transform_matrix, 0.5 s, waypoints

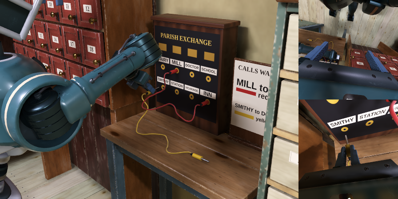R 598 47 136, 69 1 -72, 1 -100 0, 13. L 259 126 508, 0 0 -100, 0 100 0, 110. Base. Camera -221 -896 594, 61 70 -37, 75 -66 -3
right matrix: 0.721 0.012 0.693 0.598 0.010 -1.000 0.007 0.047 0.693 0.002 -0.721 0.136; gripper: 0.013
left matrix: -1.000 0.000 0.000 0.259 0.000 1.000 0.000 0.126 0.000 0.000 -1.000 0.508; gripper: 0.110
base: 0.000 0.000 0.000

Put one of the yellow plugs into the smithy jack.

right matrix: 0.778 0.020 0.627 0.618 0.018 -1.000 0.010 0.046 0.627 0.004 -0.779 0.132; gripper: 0.000
